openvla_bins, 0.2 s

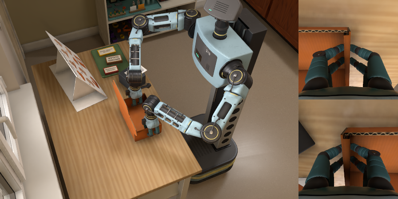R -80 15 1865, -3 60 80, 39 75 -54, 5, tips 18 -10 130, 19 11 130, -19 11 130, -19 -10 130. L 10 168 1722, 0 66 75, 40 68 -61, 5, tips 19 7 126, 19 -14 128, -19 -14 129, -19 8 127. Base. Camera 1477, 1 -63 -77

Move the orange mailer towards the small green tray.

129 125 125 128 128 128 23 128 125 129 128 131 128 128 131 128 128 125 129 128 126 125 128 128 128 27 128 133 128 128 125 128 128 124 128 128 131 128 128 128 128
